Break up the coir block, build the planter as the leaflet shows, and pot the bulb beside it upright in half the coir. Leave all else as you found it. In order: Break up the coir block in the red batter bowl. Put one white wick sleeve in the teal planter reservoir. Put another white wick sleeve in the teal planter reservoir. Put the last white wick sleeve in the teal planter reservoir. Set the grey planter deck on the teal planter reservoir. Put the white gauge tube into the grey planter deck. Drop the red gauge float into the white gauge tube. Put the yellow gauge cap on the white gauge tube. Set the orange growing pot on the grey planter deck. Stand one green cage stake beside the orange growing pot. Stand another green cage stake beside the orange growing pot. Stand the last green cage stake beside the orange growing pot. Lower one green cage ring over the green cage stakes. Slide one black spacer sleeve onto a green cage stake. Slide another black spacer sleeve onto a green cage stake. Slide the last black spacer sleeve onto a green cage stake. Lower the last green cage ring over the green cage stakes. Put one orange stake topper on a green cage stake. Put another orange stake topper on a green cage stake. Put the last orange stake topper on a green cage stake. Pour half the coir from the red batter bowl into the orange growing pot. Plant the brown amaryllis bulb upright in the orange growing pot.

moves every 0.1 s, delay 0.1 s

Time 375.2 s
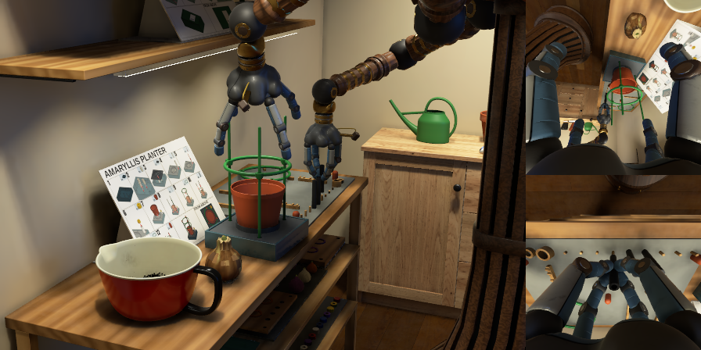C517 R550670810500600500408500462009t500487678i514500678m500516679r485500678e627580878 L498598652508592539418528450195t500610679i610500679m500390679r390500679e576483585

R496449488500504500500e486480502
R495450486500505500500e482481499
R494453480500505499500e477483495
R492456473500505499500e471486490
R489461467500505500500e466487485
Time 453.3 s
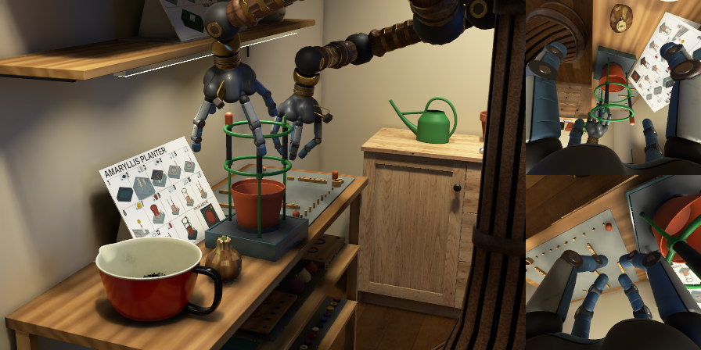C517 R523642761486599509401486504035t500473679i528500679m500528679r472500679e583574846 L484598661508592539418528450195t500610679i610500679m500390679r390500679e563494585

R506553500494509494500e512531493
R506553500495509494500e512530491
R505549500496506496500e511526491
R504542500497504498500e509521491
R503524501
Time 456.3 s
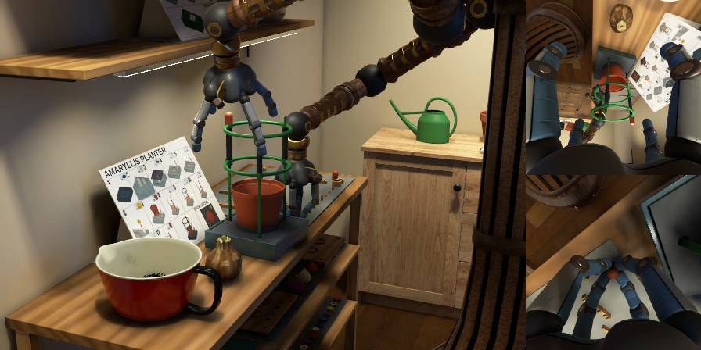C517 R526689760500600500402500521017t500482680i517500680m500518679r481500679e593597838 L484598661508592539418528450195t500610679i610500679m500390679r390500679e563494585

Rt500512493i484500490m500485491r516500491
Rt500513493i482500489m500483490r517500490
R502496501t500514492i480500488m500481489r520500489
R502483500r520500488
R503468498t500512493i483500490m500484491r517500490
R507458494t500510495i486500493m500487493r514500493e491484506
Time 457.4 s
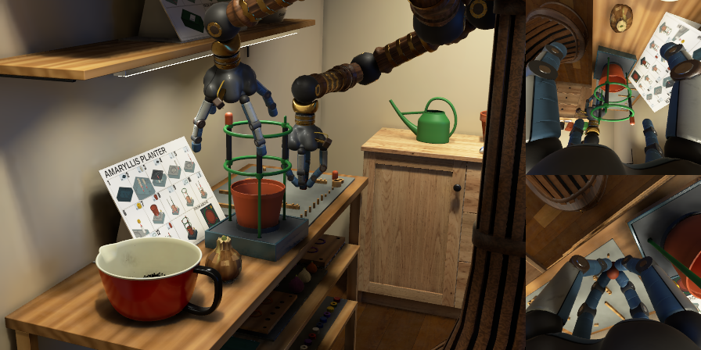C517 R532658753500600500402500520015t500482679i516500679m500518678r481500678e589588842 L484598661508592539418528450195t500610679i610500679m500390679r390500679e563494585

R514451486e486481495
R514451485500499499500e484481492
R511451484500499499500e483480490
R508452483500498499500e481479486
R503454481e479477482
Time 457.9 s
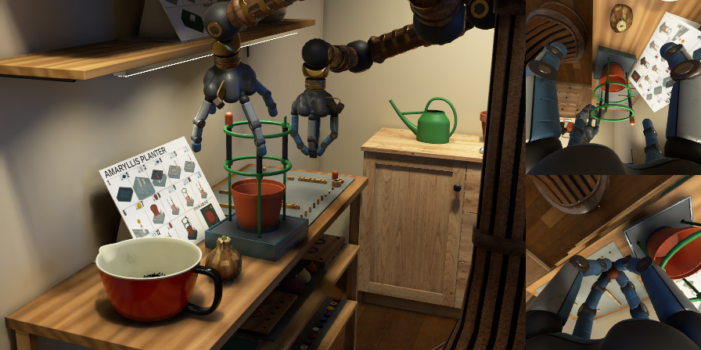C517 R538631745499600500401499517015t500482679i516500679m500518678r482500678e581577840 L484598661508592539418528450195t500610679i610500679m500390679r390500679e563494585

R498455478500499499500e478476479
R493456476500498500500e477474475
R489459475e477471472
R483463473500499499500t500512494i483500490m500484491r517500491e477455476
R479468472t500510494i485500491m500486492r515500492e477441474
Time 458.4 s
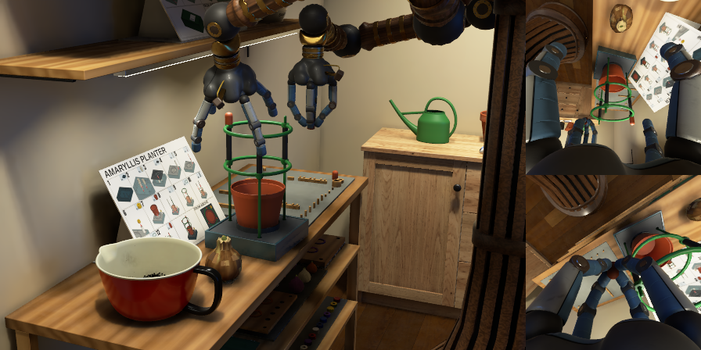C517 R534608732500600500401500514015t500482679i517500679m500518678r482500678e570563829 L484598661508592539418528450195t500610679i610500679m500390679r390500679e563494586

R474474471500499500500e481455469
R471480470499498501500t500512493i483500490m500484491r517500490e485475464
R467487469499498501500t500510494i485500491m500486492r515500491e487485460
R464491469t500512494i483500490m500484491r517500490e488489455
R463494468499499501500t500513493i481500489m500482489r519500489e490491453
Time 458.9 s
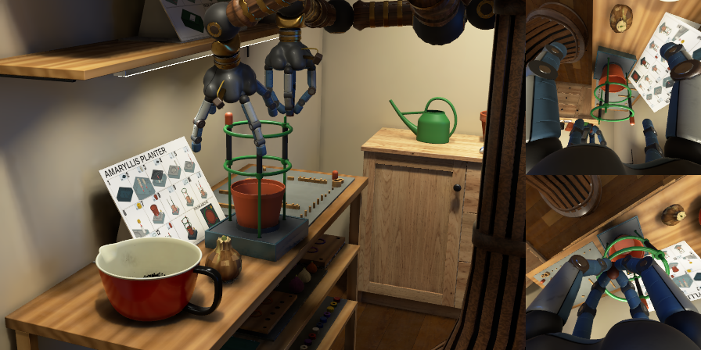C517 R517596715501600501401501512016t500482678i517500678m500518678r481500678e560542811 L484598661508592539418528450195t500610679i610500679m500390679r390500679e563494586

R463496468499498502500t500514492i480500488m500481488e492492451
R467501472m500481489e494494453
R474506478500499502500e497498460
R486505489e499500477
hold
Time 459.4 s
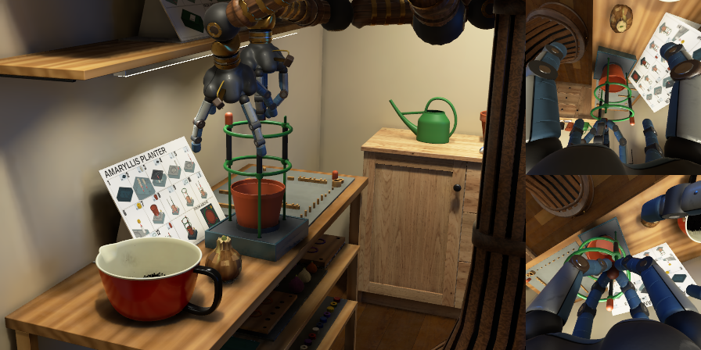C517 R499596700501600500400501509015t500483678i517500678m500518678r482500678e557538787 L484598661508592539418528450195t500610679i610500679m500390679r390500679e563493586

R501500503t500512493i483500490m500484491r517499490
Rt500509495i486500492m500487493r514499492
R502501501
R501506499t500510495
R501510498
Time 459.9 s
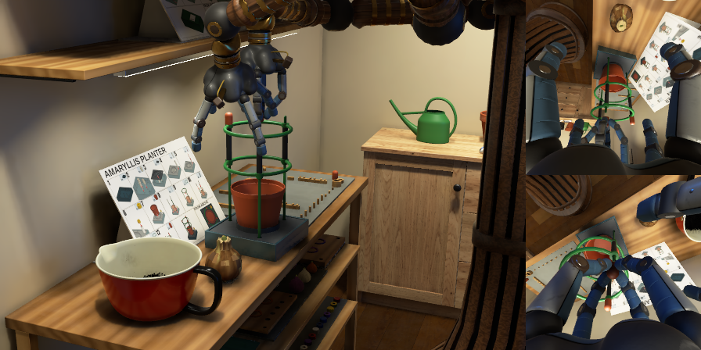C517 R498597700500600500400500509016t500482679i517500678m500518678r481500678e557538787 L484598662508592539418528450195t500610679i610500679m500390679r390500679e563494586

R502510499500500499500
R502507501
R502506501
R502505501
R503503501
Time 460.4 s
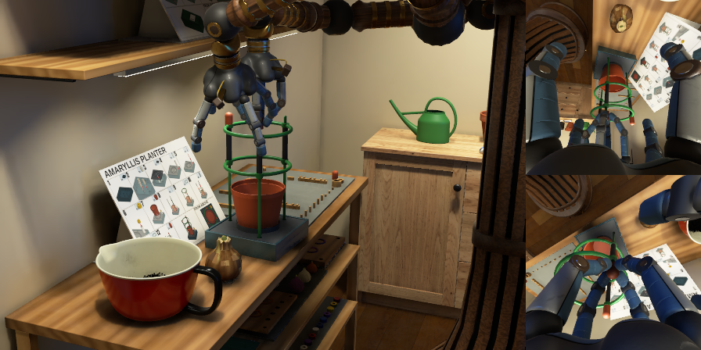C517 R498602700501600500400501509016t500482679i517500679m500518678r481500678e557541786 L484598661508592539418528450195t500610679i610500679m500390679r390500679e563494586

hold
hold
hold
R502502500
R502506500
R502508501
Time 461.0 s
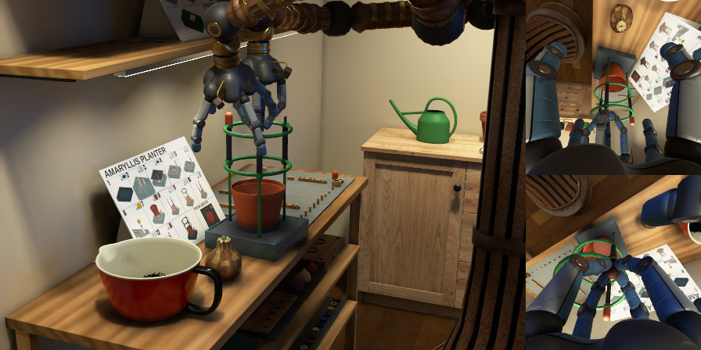C517 R498604699501600500400501509016t500482679i517500679m500518678r481500678e557542786 L484598661508592539418528450195t500610679i610500679m500390679r390500679e563494586

R501507501
R502504501
hold
Rt500512494i484499491m500486492r516500491
Rt500513493i482499490m500483491r518500490
Rt500510494i485500492m500487493r514500492
Rt500503499i495500498m500495498r505500498
Rt500499500i501500500m500501500r499500500
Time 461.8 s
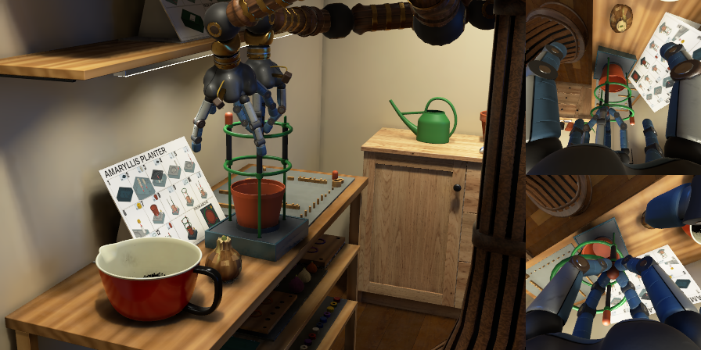C517 R498606700501600500400501509015t500483679i517500678m500518678r481500678e557544786 L484598661508592539418528450195t500610679i610500679m500390679r390500679e563494586

Rt500498500i501500500m500501500r499500500
Rt500498500i502500500m500502500r498500500
Rt500498500i502500500m500502500r498500500
Rt500494500i507500500m500506500r494500500
Rt500493500i509500500m500507500r493500500
Ri507500500r495500500
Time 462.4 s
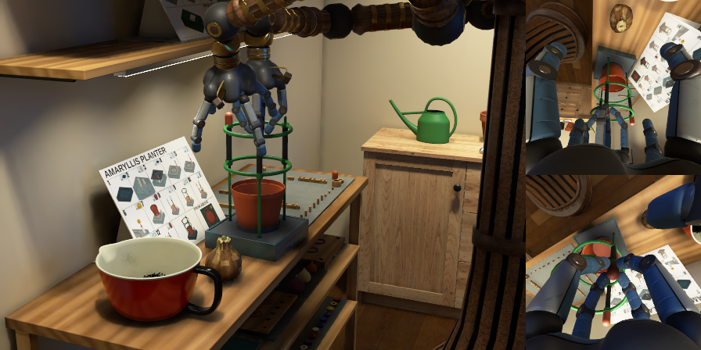C517 R498606700501600500400501509024t500478679i521500679m500521679r478500678e557544786 L484598661508592539418528450195t500610679i610500679m500390679r390500679e563494586

hold
R502496500
R502483502m500501500
R504470507500499500500e499483502
R512468521500496500500e500482520
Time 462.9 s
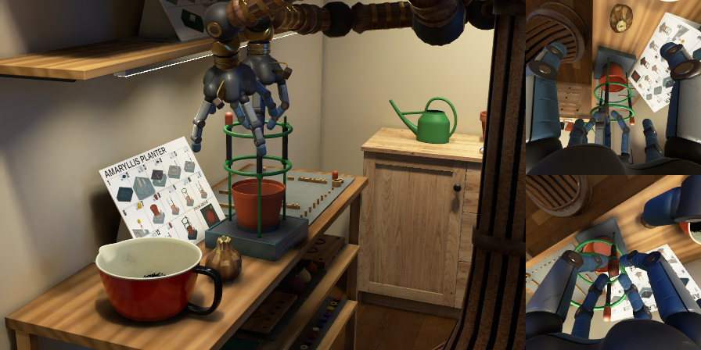C517 R498604700501600500400501509035t500473679i528500679m500527679r473500678e557543786 L484598661508592539418528450195t500610679i610500679m500390679r390500679e563494586

R519472535500493500500
R522475544500492500500
R522476546500492499500
R522477545500492499500e509483542 Le497504500
R522480543501491499500e512474544
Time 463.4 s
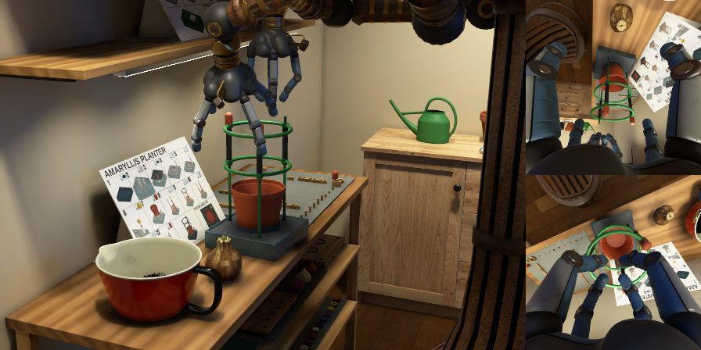C517 R507588718500600500400500498035t500473679i528500679m500528679r473500678e559537807 L484598662508592539418528450195t500610679i610500679m500390679r390500679e563493586

R522486544501491499500e513485541
R521492544500492499500e515493540
R520498545500492499500e519486542
R519503547500492499500e520489540
R518509547500492499500e521503539
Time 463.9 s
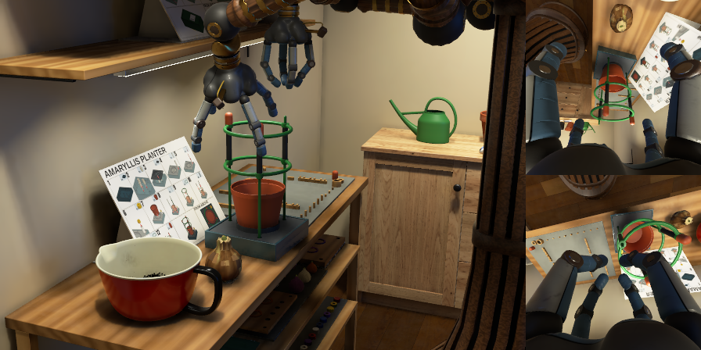C517 R518583745499600500402499480035t500473679i528500679m500528679r473500678e568528833 L484598661508592539418528450195t500610679i610500679m500390679r390500679e563494585

R518516546500491499500e522510537
R517521545501491499500
R516523545501492499500
R516525545500492499500
R517526545500492499500e529516532
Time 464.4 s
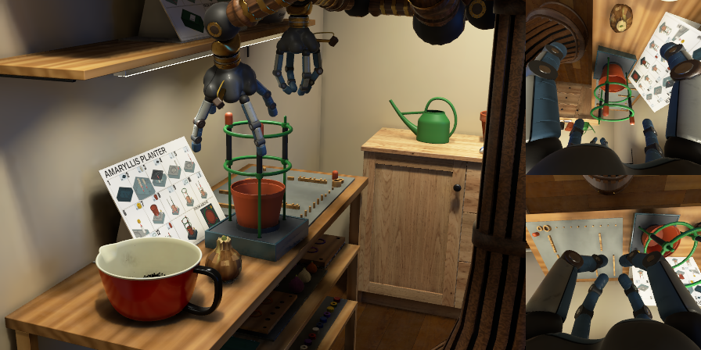C517 R527593770500600500407500464035t500473679i528500679m500528679r473500678e582533855 L484598661508592539418528450195t500610679i610500679m500390679r390500679e563494585

R517526545500492500500e530513529
R517526544500492500500e531515527
R517528543500492500500e532518525
R518530542501492500500e533517524
R517529541501492500500e533513522
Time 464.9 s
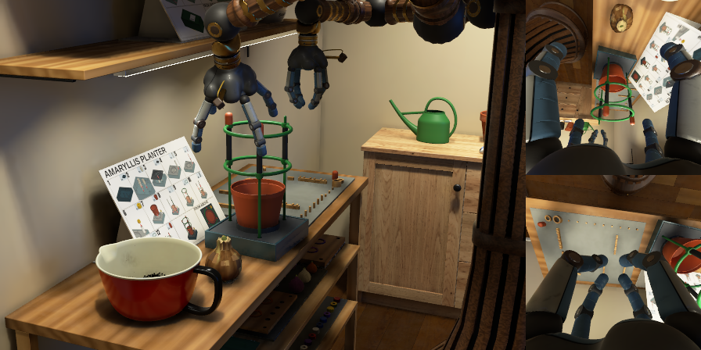C517 R536609794500600500414500450035t500473679i528500679m500528679r473500678e601542873 L484598662508592539418528450195t500610679i610500679m500390679r390500679e563494585

R517530541500492500500e534513520
R518531540500492500500
R518531540500492500500
R518532540500492500500e536522513
R518533539501492500500e536523511
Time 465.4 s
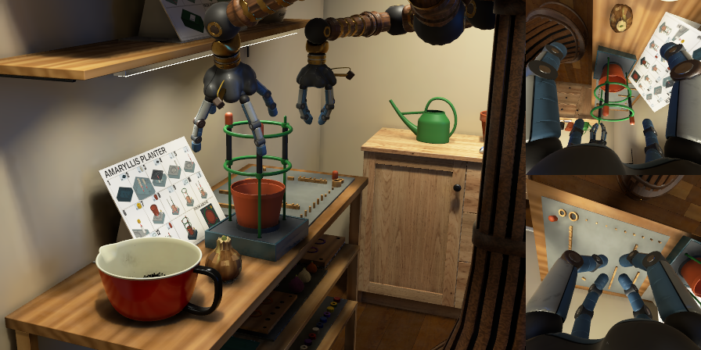C517 R545626817500600499423500436035t500473679i528500679m500528679r473500678e622551885 L484598661508592539418528450195t500610679i610500679m500390679r390500679e563494585

R518533539501492500500e534517509
R518532539501492500500e532511508
R518532539500492500500e531509507
R518532540500492500500e531508506
R518532540500492501500e529508504
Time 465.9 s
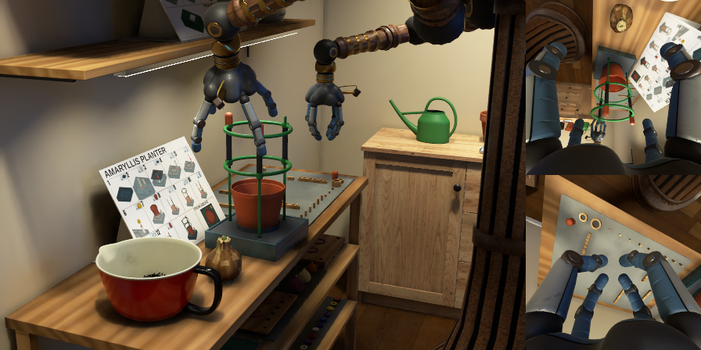C517 R553643836500600500433500426035t500473679i528500679m500528679r473500678e642560890 L484598661508592539418528450195t500610679i610500679m500390679r390500679e563494585

R518532539501492501500
R518532539501492500500
R518532539500492500500
R517532540500492500500
R517532538500492501500e517506500
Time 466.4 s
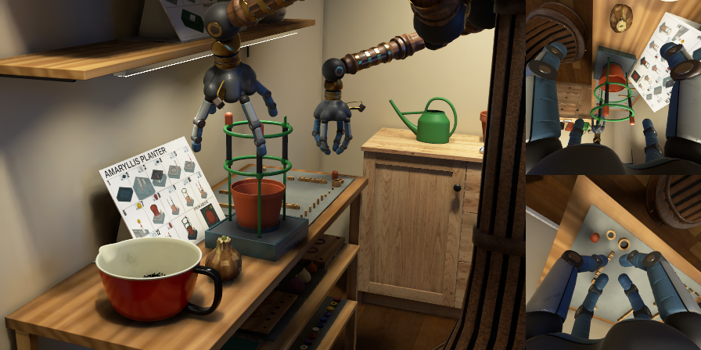C517 R563664860500600499447500415035t500473679i528500679m500528679r473500678e657564892 L484598661508592539418528450195t500610679i610500679m500390679r390500679e563494585

R514534528501494501500
R509532519501496500500
R504519509
R502505502
hold
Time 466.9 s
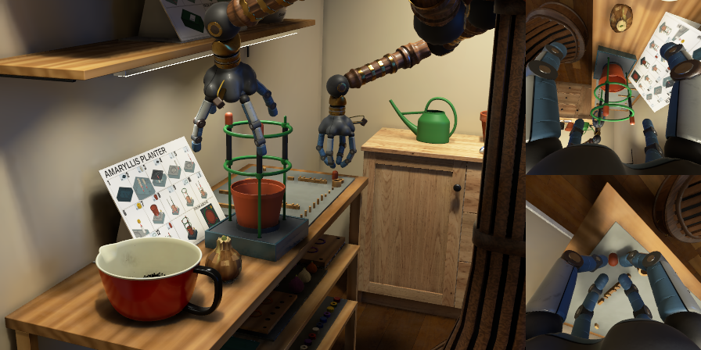C517 R568678872501600499454500411035t500473679i528500679m500528679r473500678e663569891 L484598662508592539418528450195t500610679i610500679m500390679r390500679e563494585

hold
hold
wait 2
R500500500
hold
hold
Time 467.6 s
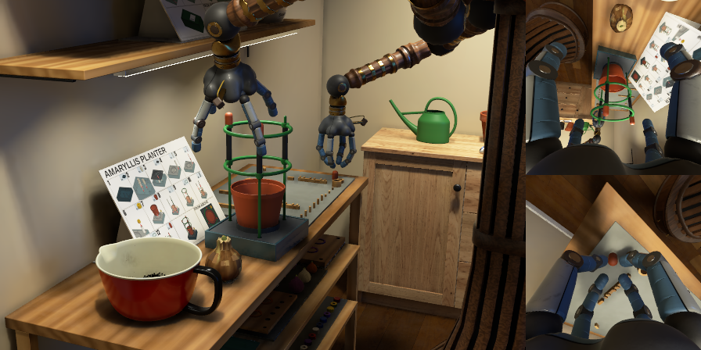C517 R568678872500600500454500411035t500473679i528500679m500528679r473500678e663569891 L484598662508592539418528450195t500610679i610500679m500390679r390500679e563494585

hold
R501509500500500501500
R501518501
R501520501
R501516501
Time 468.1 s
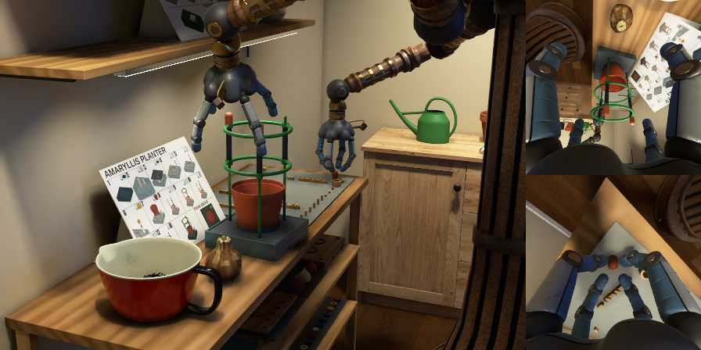C517 R567683872500600500454500411035t500473679i528500679m500528679r473500678e663572890 L484598661508592539418528450195t500610679i610500679m500390679r390500679e563494585

R501513500
R502509500
R502505500
R501501500
hold
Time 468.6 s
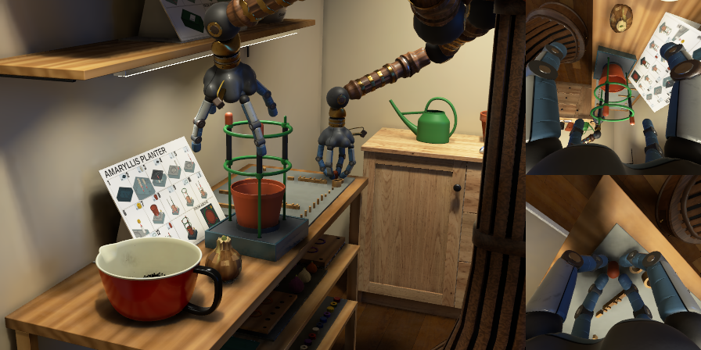C517 R568689872500600500454500411035t500473679i528500679m500528679r473500678e662576888 L484598661508592539418528450195t500610679i610500679m500390679r390500679e563494585

Rt500503500i497500500m500498500r502500500
Rt500506500i495500500m500496500r504500500
Ri495500500m500495500
Rt500506500i494500500m500495500r504500500
Rt500506500i494500500m500495500r504500500
Rt500506500i494500500m500495500r504500500
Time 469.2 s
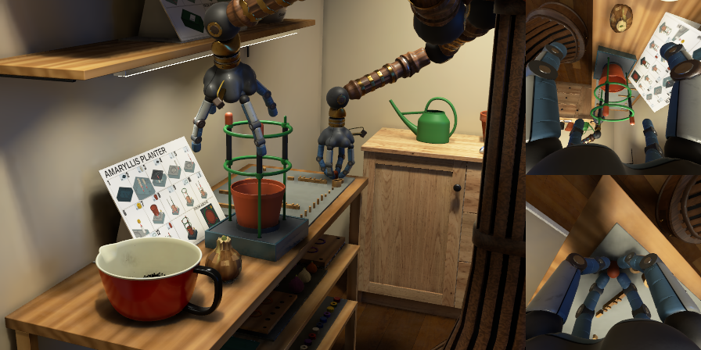C517 R567689872500600500454500411025t500479679i523500679m500523679r477500679e662576888 L484598661508592539418528450195t500610679i610500679m500390679r390500679e563494585

Rt500506499i494500499m500495500r504500500
Rt500501499i499500499m500500499r505500500
Rt500502499i497500499m501497499r501500500
Rt500508496i490499495m501490495r507500496
Rt500513494i482499491m500482491r514500492
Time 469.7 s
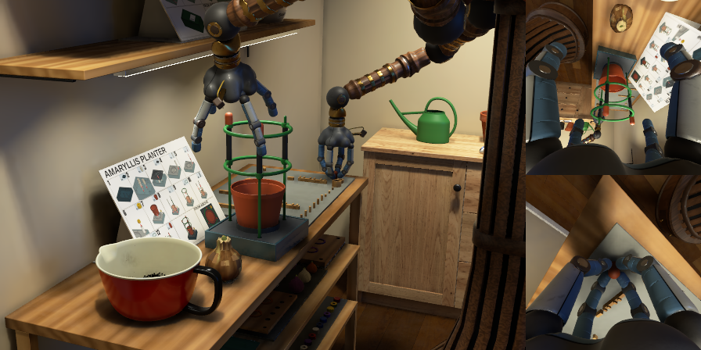C517 R567689872500600500454500411019t500482680i519501680m500521679r481500679e662576888 L484598661508592539418528450195t500610679i610500679m500390679r390500679e563494585

Rr514500492
Rt500511494
Rm501483491
R501497500i485499491e497496501
R501484498e498489504
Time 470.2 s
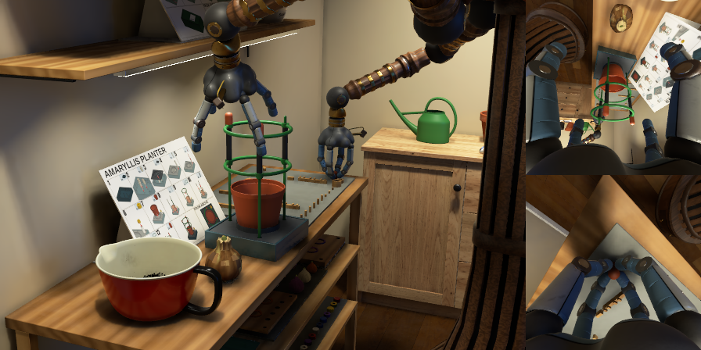C517 R567689872500600500454500411016t500484679i517501679m499520679r481499678e662576888 L484598661508592539418528450195t500610679i610500679m500390679r390500679e563494585

R499470495e500484506
R495464483500501500500e495485505
R491463471500502500500t500512493i483499491m501481490r515502491e488488503
R488464465500502500500t500513492i481499489m501479488r517502490e483489502
R488465464t500514492i479499488m501477487r519502489e480490501
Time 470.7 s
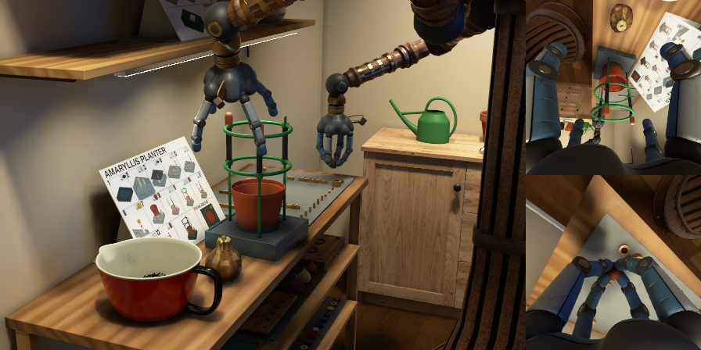C517 R565674865499600500453500412016t500485679i517501679m499520679r481500678e660569891 L484598662508592539418528450195t500610679i610500679m500390679r390500679e563494585

R488465463499502499500e477490500
R488466462m500477487e475491499
R487467462500502500500e473492498
R487468462500502500500e471492497
R487469461499502500500e469492495
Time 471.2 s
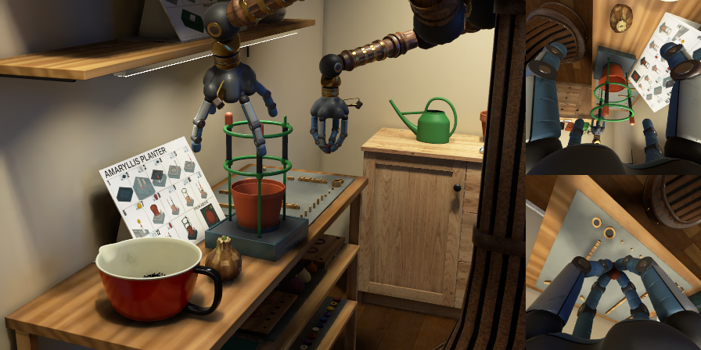C517 R558657846500600500450500413016t500485679i517501679m500520679r482500678e648563891 L484598661508592539418528450195t500610679i610500679m500390679r390500679e563494585

R487471460e467493493
R486472459500501500500e464493491
R486472459500502500500i480502488m498477487e463494489
R486471459499502500500e462492487
R486472459499502500500e461491485
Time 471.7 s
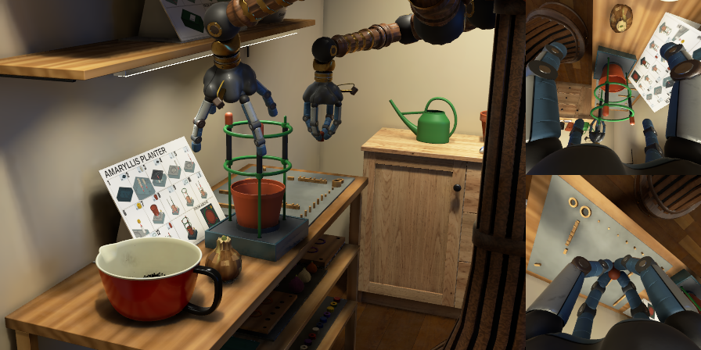C517 R549639821499600501447500415015t500485679i516499679m501520679r482500678e630558887 L484598661508592539418528450195t500610679i610500679m500390679r390500679e563494585

R486472459
R486472459500502500500
R487472459
R486472459499502500500t500512494i482503490m499479488r517502490e462486478
R486472459499502500500t500510494i484503491m499481489r515502491
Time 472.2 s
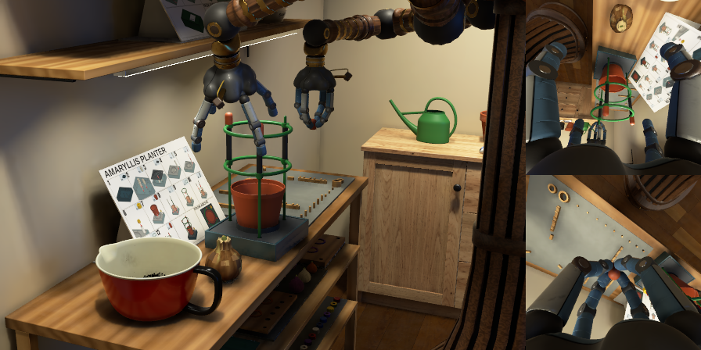C517 R541623798500600501444501417015t500485678i516500679m499520679r482500678e608553877 L484598661508592539418528450195t500610679i610500679m500390679r390500679e563494585

R486471458t500511494i482503490m499478488r517502490
R486472459500501501500t500510494i484502491m500480489r515502491
R486473459500502501500t500509495i485501491m501481489r514502492e465486468
R486475458499502500500t500508496i486501492m501482490r513503493e466485466
R486477457499502500500t500509495i485501491m501480489r515503492e468486465
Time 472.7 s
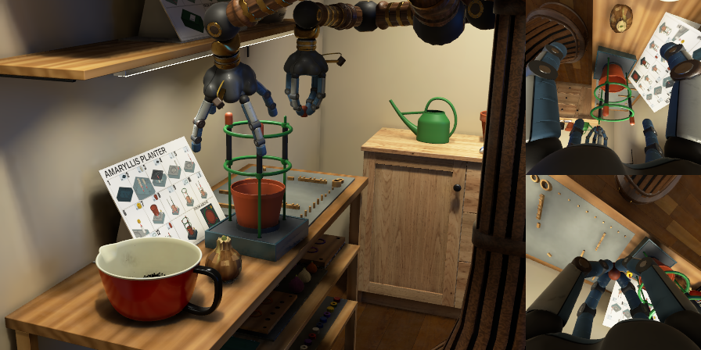C517 R533609777500600501441500419015t500486678i517501679m498521680r481500678e588545862 L484598661508592539418528450195t500610679i610500679m500390679r390500679e563494585

R485481456i485501492e470490463
R484482455500502501500i486501493m501481490r514503493e471491460
R484485454t500508496e472492457
R484488454499502501500t500510494i484501490m501479488r515503491e475493457
R485493459t500509495i484501491m500480489r514504492e480494462
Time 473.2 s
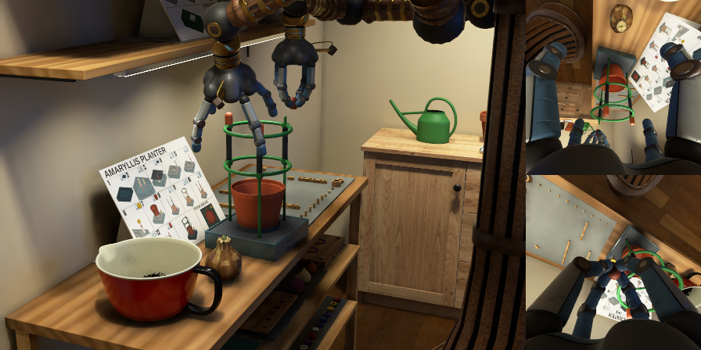C517 R522598750500600501438501421016t500485679i517501679m499521679r481500678e572538840 L484598661508592539418528450195t500610679i610500679m500390679r390500679e563494585

R489499468500501501500t500511494i482501489m500478487r516504490
R495501483t500512494i480500489m501476486r518504490
Rt500510494i483500490m501478487r516504491
R502500502499500501500t500509495i485500491m501481489r514504492
Rt500508496i485500492m500482490r513504493
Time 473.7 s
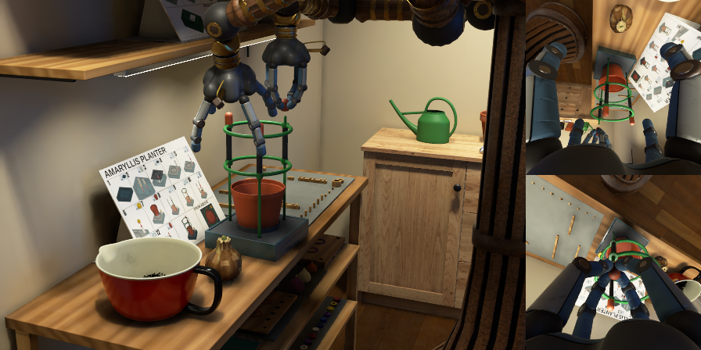C517 R516596735500600501437501423015t500485679i517501679m499521679r482500678e565536827 L484598661508592539418528450195t500610679i610500679m500390679r390500679e563494586

Rm500481489
R501499500
R502502500498500500500
R503507502496500499500
R503510503496500499500
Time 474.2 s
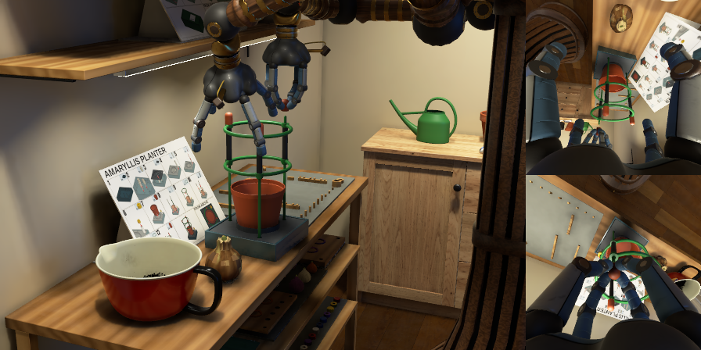C517 R517597735500600499437499423016t500485679i517501679m499520679r482500678e565537828 L484598661508592539418528450195t500610679i610500679m500390679r390500679e563494586

R502509502
R502507501
R502506500
R502504500
hold
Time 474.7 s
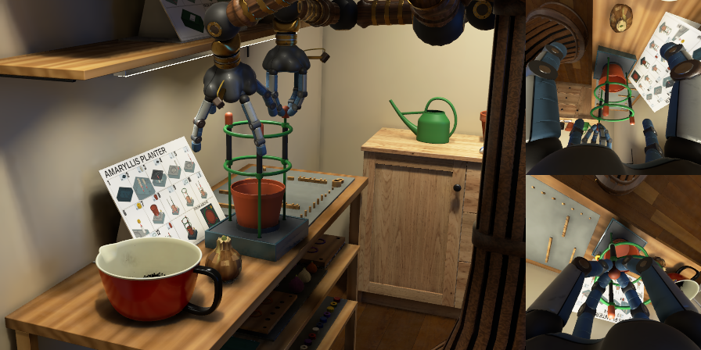C517 R517602736501600496437497423016t500485679i517501679m500520679r482500678e567542830 L484598662508592539418528450195t500610679i610500679m500390679r390500679e563494586

hold
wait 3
R502499500
hold
Ri484500491r512504494
hold
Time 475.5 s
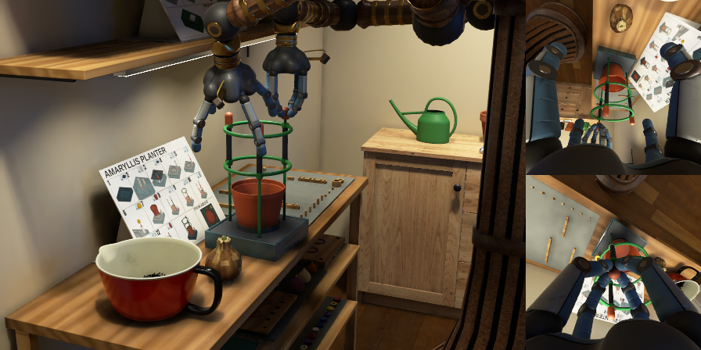C517 R517602736501600496437497423016t500485679i517501679m500520679r482500678e567542830 L484598661508592539418528450195t500610679i610500679m500390679r390500679e563494586

hold
R502502501
R502506501
R502508500
R502507500
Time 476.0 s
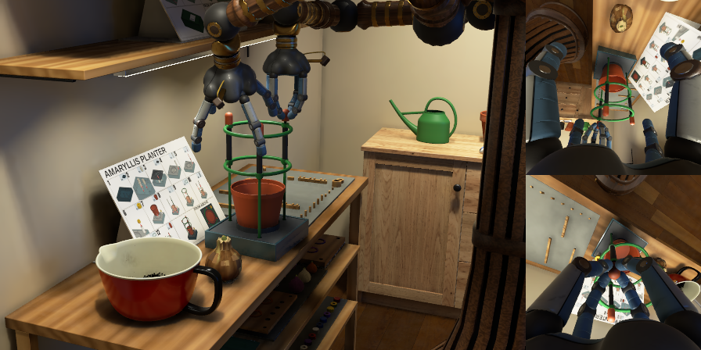C517 R517604736501600496437497423016t500485679i517501679m499520679r482500678e567543830 L484598661508592539418528450195t500610679i610500679m500390679r390500679e563494586

R502504501
R502501501
Rt500509495i483500491m501480489r513504493
Rt500511494i481500490m501478488r515504492
Rt500509495i485500492m500483491r512503494
Rt500503498i495500497m500494497r504501498
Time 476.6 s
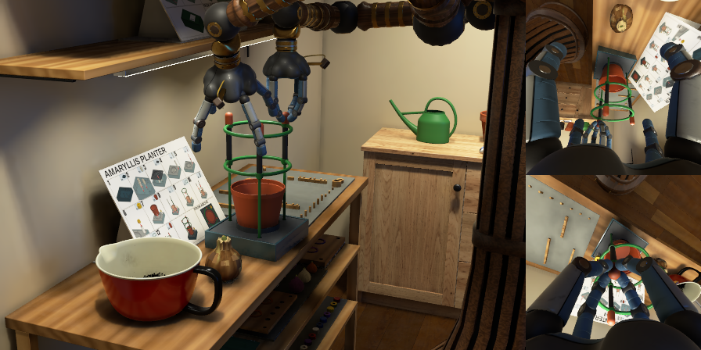C517 R517606736501600496437497423015t500485679i517501679m500520679r482500678e567544830 L484598661508592539418528450195t500610679i610500679m500390679r390500679e563494586

Rt500499500i501500500m500501500r499500500
Rt500498500i501500500r498500500
Rt500498500i502500500m500501500r498500500
Rt500497500i502500499m500502499r498500500
Rt500493500i506499499m500505499r494500500
Rt500490500i508499499m500509499r491500500
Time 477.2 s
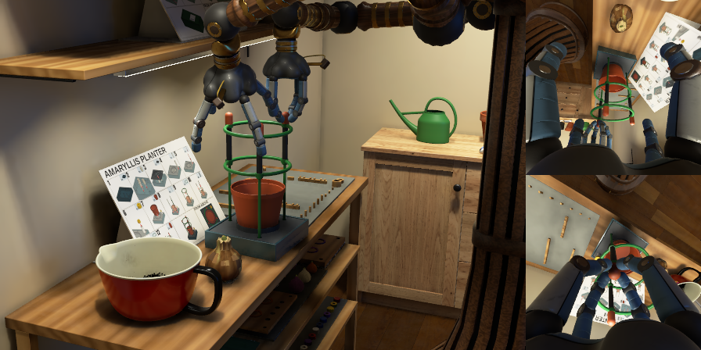C517 R517606736501600496437497423021t500482679i520502679m500523679r479500678e567545830 L484598661508592539418528450195t500610679i610500679m500390679r390500679e563494586

Ri507499500m500506500r493500501
Rm500502501r497500501
R502497500
R502486500m500498500e498490497
R502474500e497483496
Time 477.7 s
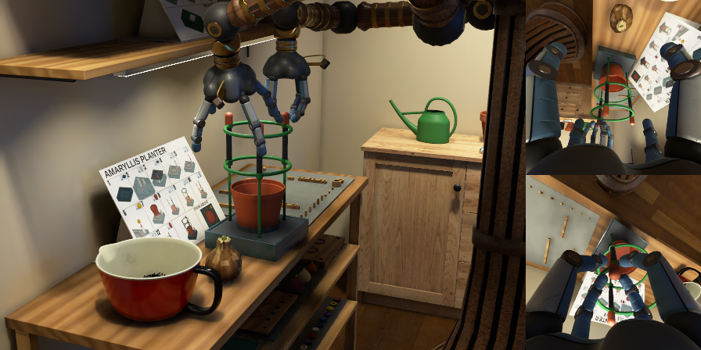C517 R517606736501600496437497423037t500473679i527501679m500530679r472500679e567544830 L484598661508592539418528450195t500610679i610500679m500390679r390500679e563494586

R502468501e497482496
R502470501e498485497
R501481501
hold
hold
